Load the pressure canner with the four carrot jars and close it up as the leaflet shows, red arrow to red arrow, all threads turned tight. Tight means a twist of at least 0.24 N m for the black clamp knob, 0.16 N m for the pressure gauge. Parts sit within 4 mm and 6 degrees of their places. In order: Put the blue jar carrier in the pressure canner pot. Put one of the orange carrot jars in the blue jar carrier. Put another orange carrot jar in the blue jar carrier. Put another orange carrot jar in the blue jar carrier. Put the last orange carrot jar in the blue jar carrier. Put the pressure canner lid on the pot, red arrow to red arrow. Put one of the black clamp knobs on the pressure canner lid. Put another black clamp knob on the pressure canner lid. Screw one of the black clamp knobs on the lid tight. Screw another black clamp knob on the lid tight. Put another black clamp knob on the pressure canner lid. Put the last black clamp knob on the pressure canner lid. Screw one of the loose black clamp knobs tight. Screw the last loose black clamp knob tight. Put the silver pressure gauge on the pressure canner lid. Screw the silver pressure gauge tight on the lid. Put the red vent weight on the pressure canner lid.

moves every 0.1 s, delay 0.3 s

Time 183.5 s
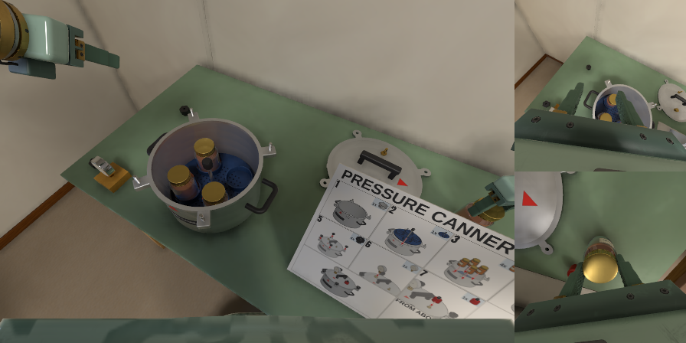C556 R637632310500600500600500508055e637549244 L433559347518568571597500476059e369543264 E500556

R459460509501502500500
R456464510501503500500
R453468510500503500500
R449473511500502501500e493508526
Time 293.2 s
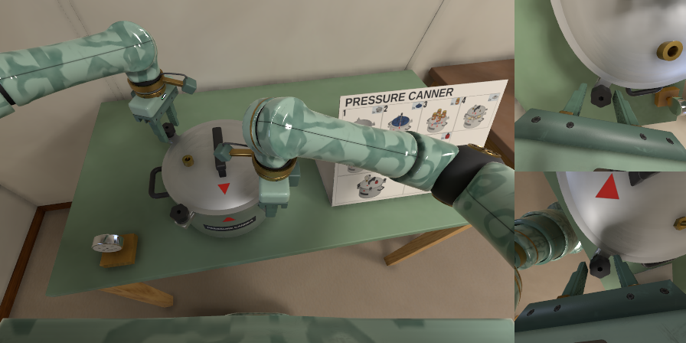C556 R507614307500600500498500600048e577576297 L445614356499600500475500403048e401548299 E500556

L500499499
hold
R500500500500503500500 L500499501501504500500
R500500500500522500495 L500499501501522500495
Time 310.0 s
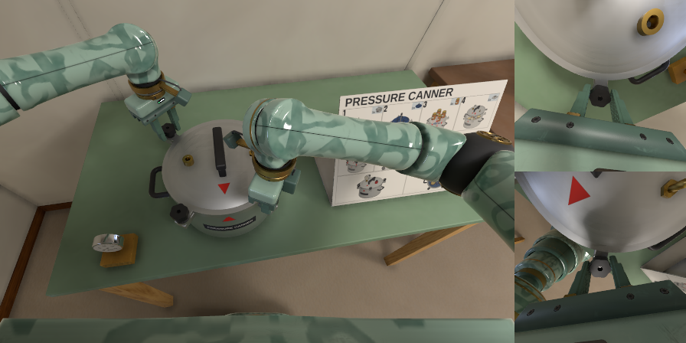C556 R507615307500600500546500589034e578571300 L445615356499600500430500429035e401550299 E500556

R501499500500551499500 L501499501500553501500
R501499501500550499500 L501499501500552501500
R501499501500551500500e500488504 L501499501500552501500
R501499501501550500500 L502499501500552501500
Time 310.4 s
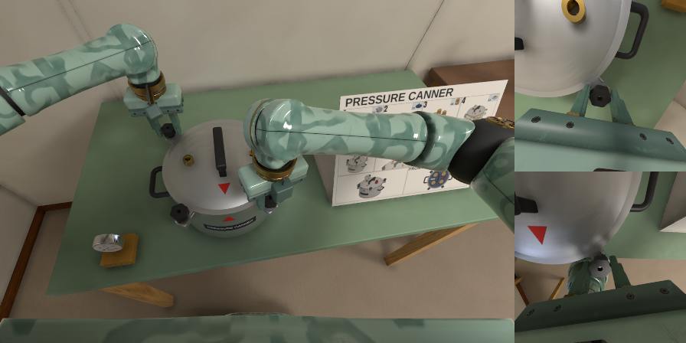C556 R507615307500600500595500532034e579567302 L445615356500600501400500498035e401553298 E500556

R501499501501551499500 L502499501500553501500
R501499501500551499500 L502499501500552501500
R501499501500550500500e500489503 L502499501500551501500
R502499501500550499500 L503499501501551501500
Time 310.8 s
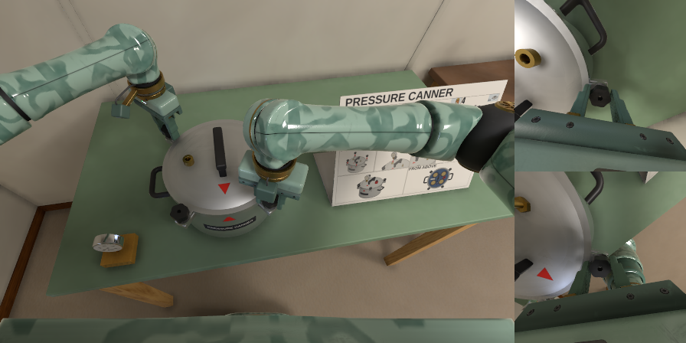C556 R507615307500600500591500459034e580562303 L445615356500600500428500569035e402556297 E500556

R502499500500550499500 L503499500501552500500
R502499500500538499500 L503499500500553500500
R502499500500517499500 L503499500500552500500
L503499500500553500500
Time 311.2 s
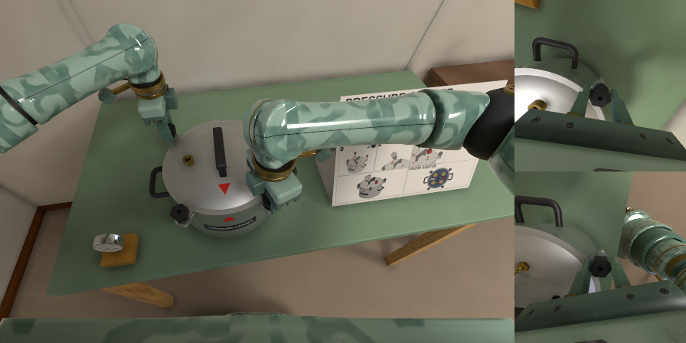C556 R507615307500600500538500407034e580557305 L445615356499600500496500600035e403559297 E500556

L503499500500552500500
L503499499500552500500
L502498499500553500500
L502498499500553501500
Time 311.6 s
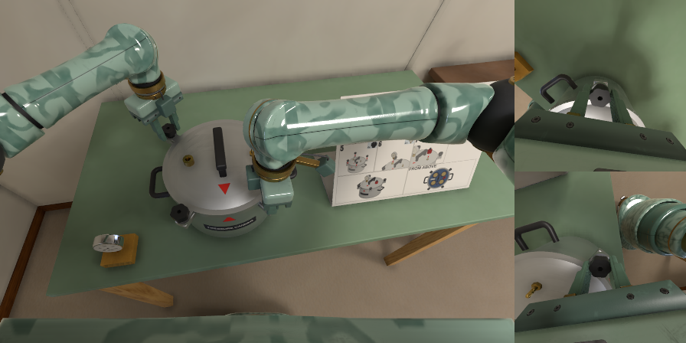C556 R507615307500600500514500401034e579554306 L445616356500600500567500574035e403562296 E500556

L502498499500552501500
R502499500500507499500 L502498499500547501500
R502499500500520499500e500498501 L502498499500538501500
R502499500500524499500 L502498499500529501500
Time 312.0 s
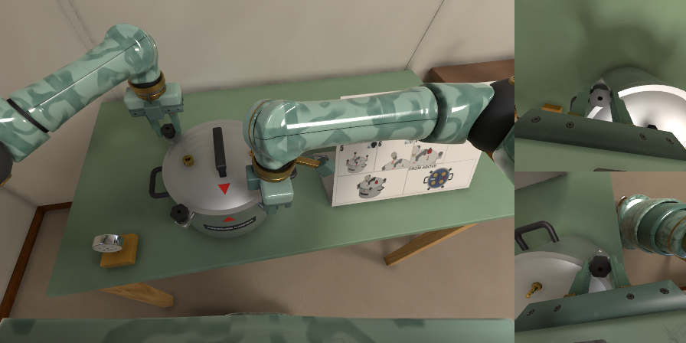C556 R507615306500600500514500401034e579554305 L445616356500600500600500505035e404564296 E500556

R502499500500521500500 L501498499500522501500
R502499500500516500500 L501498499500516501500
R502499500500513500500 L501498499500512501500
R501499500500508500500 L501498499501508500500
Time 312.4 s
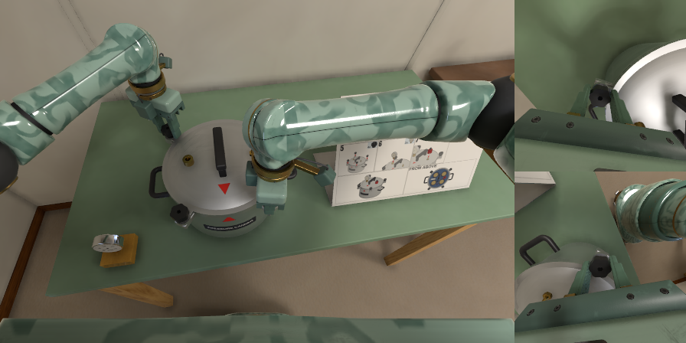C556 R507615306500600500488500401034e579553306 L445615356500600500589500455035e405566295 E500556

hold
hold
R501499500500502500512 L501498499500501501511
hold
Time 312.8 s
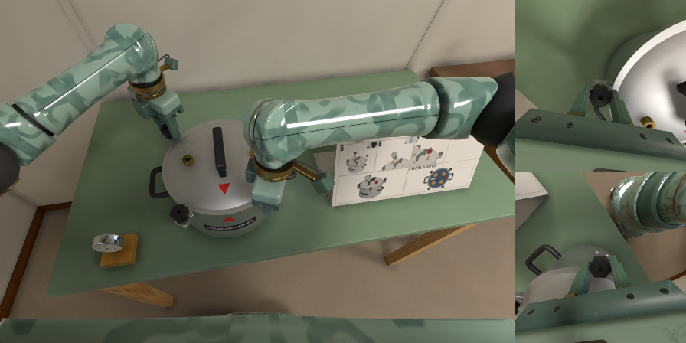C556 R507615306500600500475500403034e579552306 L445615356500600501582500443035e405567295 E500556

hold
L500500499500501500500
R500497500 L499497499
R502486501501498500500 L499486497500499500500
